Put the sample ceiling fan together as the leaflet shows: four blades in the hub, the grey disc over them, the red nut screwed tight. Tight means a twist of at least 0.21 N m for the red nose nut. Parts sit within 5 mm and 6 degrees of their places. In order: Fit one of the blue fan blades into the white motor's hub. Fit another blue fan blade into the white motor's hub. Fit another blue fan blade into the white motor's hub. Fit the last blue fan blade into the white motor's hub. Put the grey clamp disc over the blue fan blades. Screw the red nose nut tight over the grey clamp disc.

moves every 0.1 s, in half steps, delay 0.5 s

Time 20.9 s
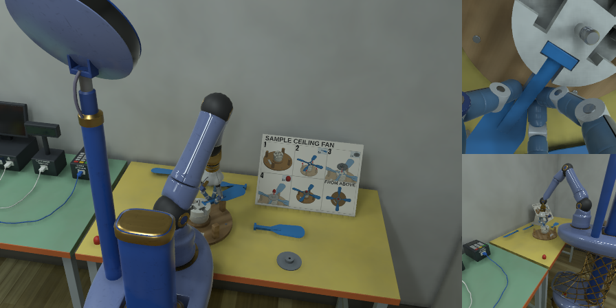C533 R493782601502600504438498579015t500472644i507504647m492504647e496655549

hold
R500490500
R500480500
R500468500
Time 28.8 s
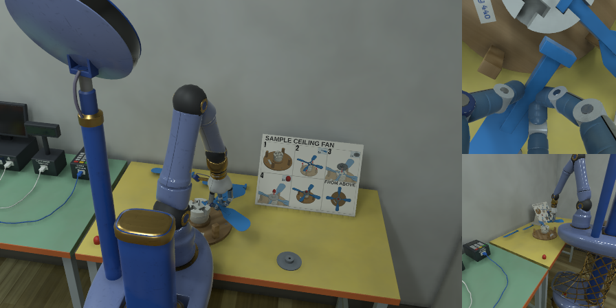C533 R499771576508600505575491566007t500477646i506502647m495502647e477640531

R498500499500500500500
hold
hold
hold
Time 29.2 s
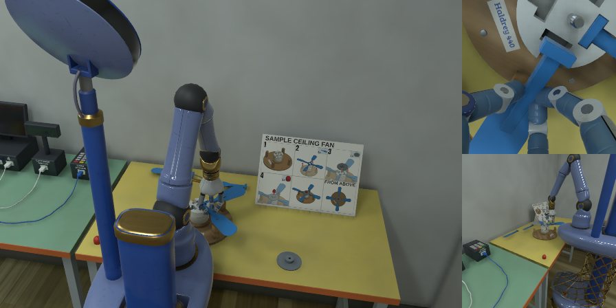C533 R493775575504600496580499560007t500477646i506502647m495502647e478643538

hold
R502504501503500499500
R502510501503502499500
R500510500
R500508500
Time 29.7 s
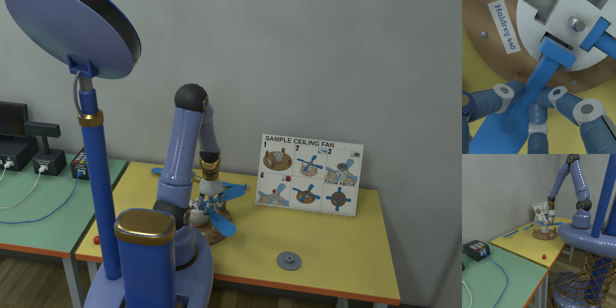C533 R493776575504600496580499560007t500477646i506502647m495502647e478643538

R500508500
R500508500
R500506500
R500504500
hold
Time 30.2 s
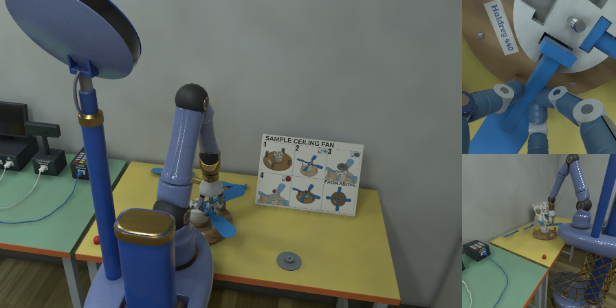C533 R493777575505600497581498559007t500477646i506502647m495502647e478644539

hold
hold
R500506500
R500514500
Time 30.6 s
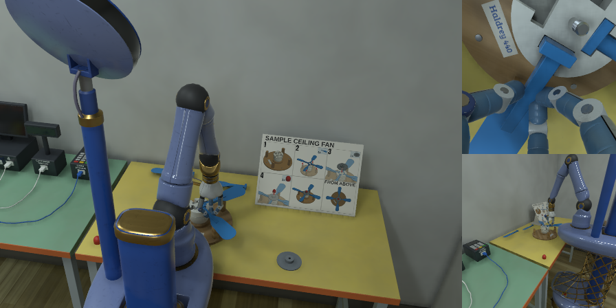C533 R493779575505600497581498559007t500477646i506502647m495502647e479644541

R500514500
R500510500
R500506500
hold
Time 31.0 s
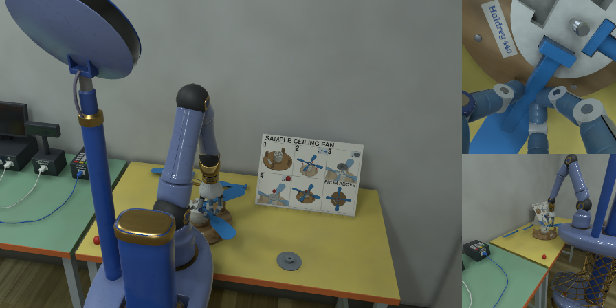C533 R493780575505600497581498559007t500477646i506502647m495502647e479645541

hold
Rt500493499i503503500m497503500
Rt500495498
Rt500495498i503504500m497503500
